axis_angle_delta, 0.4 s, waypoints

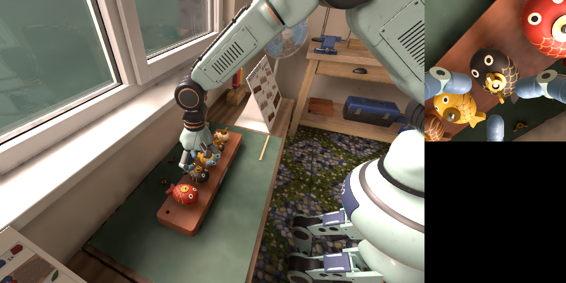R 518 120 139, 0 0 -100, 96 29 0, 45, tips 0 -34 136, 25 15 133, -25 15 133. Base. Camera 297 513 592, 31 -72 -63, -92 -39 -1

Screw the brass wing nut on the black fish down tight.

position: 0.0 0.0 -0.3; rotation: 0.12 0.25 -0.96 2.1; gripper: 3.3; thumb: 0.0 1.1 -0.3; index: -0.4 -0.3 0.0; middle: 0.4 -0.3 0.0
